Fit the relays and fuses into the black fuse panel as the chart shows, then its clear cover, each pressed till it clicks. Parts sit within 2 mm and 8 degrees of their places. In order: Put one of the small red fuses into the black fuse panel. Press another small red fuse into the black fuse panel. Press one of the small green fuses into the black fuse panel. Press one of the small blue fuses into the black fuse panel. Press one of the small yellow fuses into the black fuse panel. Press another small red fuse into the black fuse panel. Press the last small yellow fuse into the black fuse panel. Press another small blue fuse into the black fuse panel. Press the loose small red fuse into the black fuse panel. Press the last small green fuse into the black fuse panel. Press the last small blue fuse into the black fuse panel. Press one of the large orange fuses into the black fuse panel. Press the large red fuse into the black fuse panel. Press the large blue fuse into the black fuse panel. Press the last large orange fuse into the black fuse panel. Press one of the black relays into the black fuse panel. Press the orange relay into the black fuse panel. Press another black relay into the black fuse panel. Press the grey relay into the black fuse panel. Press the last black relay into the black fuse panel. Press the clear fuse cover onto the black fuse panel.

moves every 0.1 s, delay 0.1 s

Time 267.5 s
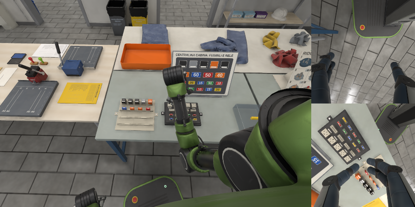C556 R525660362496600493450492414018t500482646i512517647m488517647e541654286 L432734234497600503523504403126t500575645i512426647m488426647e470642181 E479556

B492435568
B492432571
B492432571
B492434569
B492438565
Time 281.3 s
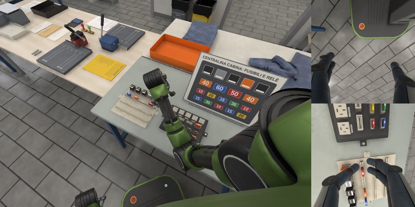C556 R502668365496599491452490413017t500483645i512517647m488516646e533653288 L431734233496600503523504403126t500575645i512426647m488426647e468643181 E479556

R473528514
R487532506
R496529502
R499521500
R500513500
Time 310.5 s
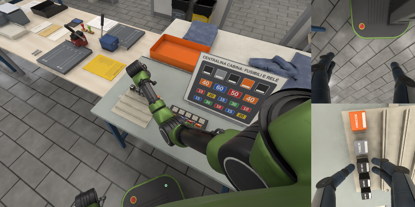C556 R483680394497600494451493413039t500472645i512528646m488527646e519640309 L431734233496600503523504403126t500575645i512426647m488426647e469643181 E479556

Rt500505500i500496500m500496500
Ri500496500m500496500
Rt500505500i500496500m500496500
Rt500499500i500501500m500496500
Rt500510497i500493498m500493498
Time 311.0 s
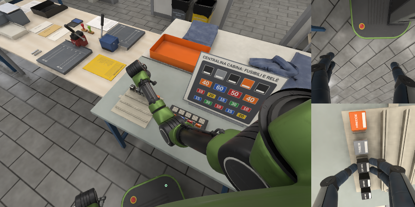C556 R483680394497600494451493413026t500479646i512521647m488521647e519640309 L431734233496600503523504403126t500575645i512426647m488426647e469643181 E479556

Rt500521491i500484495m500485495
Rt500529485i500477491m500479491
R501497499t500527486m500478491
R501492499i500477491m500477491
R501484499
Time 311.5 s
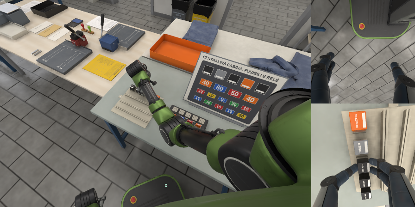C556 R483680393497600494451493413022t500482644i512521646m488521646e519640309 L431734233496600503523504403126t500575645i512426647m488426647e469642180 E479556

R501475500
R507469496
R518467489
R532473479
R546483471499500500500
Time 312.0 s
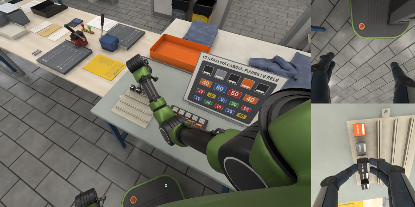C556 R486670392496600494451493413022t500482644i512521646m488520646e520640309 L431734233496600503523504403126t500575645i512426647m488426647e469642180 E479556

R556493465
R560498462
R561499462499500500500
R561500461
R561500462499500500500
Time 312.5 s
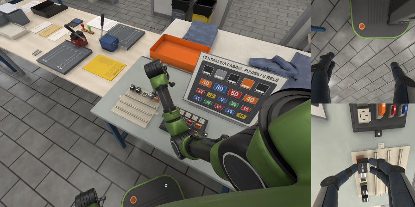C556 R505667379496600494451492413022t500482644i512521646m488520646e531649297 L431734233496600503523504403126t500575645i512426647m488426647e468643181 E479556

R561500461
R561499461499500500500
R561499461
R561499461499500500500
R560500461
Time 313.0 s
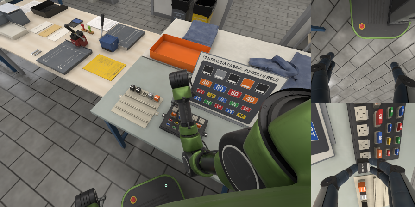C556 R533667362495600493451491413022t500482644i512521646m488520646e542655281 L431734233496600503523504403126t500575645i512426647m488426647e468643181 E479556

R560500462499500500500
R559500463t500525488m500476490
R555500465
R549502468499500499500
R538507475
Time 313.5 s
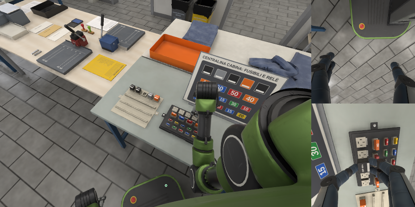C556 R557667347494600492452490413022t500482644i512520646m488520646e546657266 L431734233496600503523504403126t500575645i512426647m488426647e468643181 E479556

R525514484
R514516491
R506514496
R502508498
hold
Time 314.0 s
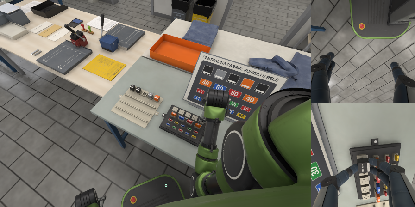C556 R565672342495599491452490413022t500482644i512520646m488520646e545657258 L431734233496600503523504403126t500575645i512426647m488426647e468643181 E479556

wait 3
R500500500
R500500501500500501500
R500501501
R500503501
R500504500
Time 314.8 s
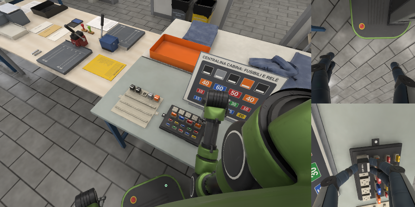C556 R565673342495599491452490413022t500482644i512520646m488520646e545657257 L431734233496600503523504403126t500575645i512426647m488426647e468643181 E479556

R500506499
R500506499
R500507500
R500508500
R500509500
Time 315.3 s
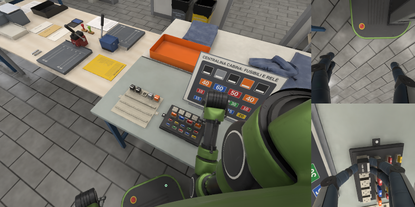C556 R566674342494599491452490413022t500482644i512521646m488520646e545657256 L431734233496600503523504403126t500575645i512426647m488426647e468643181 E479556

R500510500
R500511500t500524489i500476490m500476489
R500511500
hold
hold
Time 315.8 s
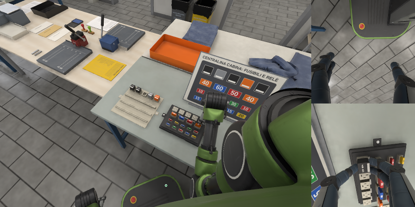C556 R566677342494600492452490413021t500482644i512520646m488520646e545657256 L431734234496600503523504403126t500575645i512426647m488426647e468643181 E479556

hold
R500504500t500513496i500488496m500487496
R500501500t500500501i500499500m500499500
R500500500t500499500i500501500m500501500
R500498500t500497500i500502500m500502500
R500494499t500497500i500503500m500503500
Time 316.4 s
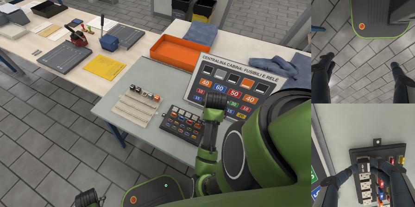C556 R566676342494599491452490413026t500480645i512523646m488523646e545657256 L431734233496600503523504403126t500575645i512426647m488426647e468643181 E479556

R500488499t500494500i500504500m500504500
R500482500t500494500m500504500
R498479501t500495500
R489480506t500497501
R479482513
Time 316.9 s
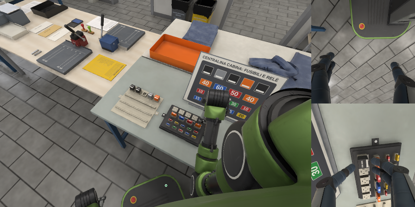C556 R565671342494599491452490413037t500473645i512527646m488527646e545657258 L431734233496600503523504403126t500575645i512426647m488426647e468643181 E479556

R465487522
R455493528501500500500
R447497533
R444499535501500499500
R442499536
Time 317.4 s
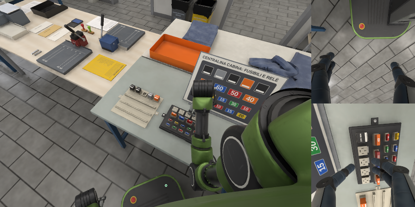C556 R550667352495600492452491413038t500472645i512527646m488527646e546657268 L431734233496600503523504403126t500575645i512426647m488426647e468643181 E479556

R442500536
R442499536
R442499536
R442499536501500500500
R442500536
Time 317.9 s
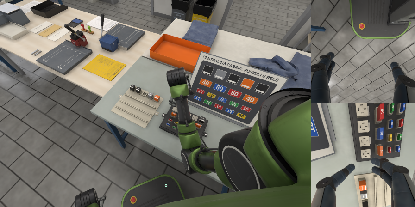C556 R526667367496600492451491413038t500472645i512527646m488527646e541655284 L431734233496600503523504403126t500575645i512426647m488426647e468643181 E479556

R443502536502500500500
R446506533
R458516525
R472527516
R487531508
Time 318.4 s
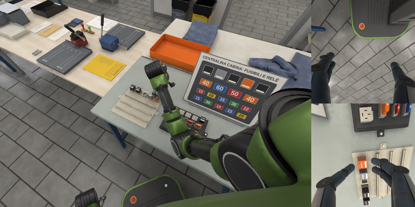C556 R505670381497600493451492413038t500472645i512527646m488527646e531649298 L431734233496600503523504403126t500575645i512426647m488426647e469643181 E479556

R495529503
R499520500
R500513499
hold
hold
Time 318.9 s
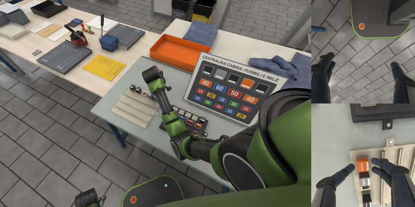C556 R503680383496600494451493413038t500472645i512527646m488527646e531649297 L431734233496600503523504403126t500575645i512426647m488426647e468643181 E479556

hold
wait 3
Rt500505500i500496500m500496500
hold
Rt500505500i500496500
Rt500505500i500496500m500496500
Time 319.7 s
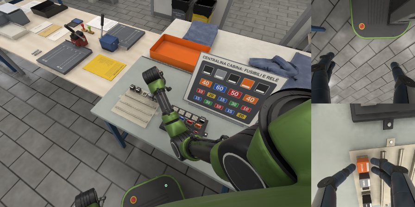C556 R503680383496600494451493413033t500475645i512524646m488525646e531650296 L431734233496600503523504403126t500575645i512426647m488426647e468643181 E479556

Rt500505500i500496500m500496500
Rt500505500i500496500m500496500
Rt500501500i500501500m500501500
Rt500511496i500492498m500493498
Rt500521490i500484494m500484494
Rt500528485i500477491m500477491
